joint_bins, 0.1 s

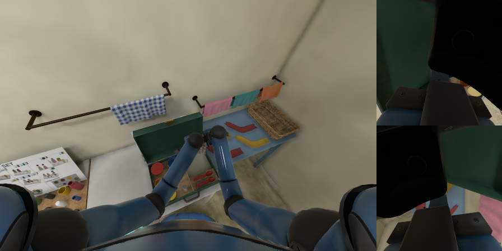R joints -10 10 108 4 -93 -100, 590 -109 280, 38 15 -91, 85 34 41, 2. L joints -36 14 101 -22 -100 -39, 545 2 277, 38 16 -91, -84 -34 -41, 2. Torso joints 841. Base. Head 0 50. Camera 151 1 982, 62 0 -78, 0 -100 0

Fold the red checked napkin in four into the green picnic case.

128 128 128 128 128 128 1 128 128 128 128 128 128 0 128 128 128 128 128 128
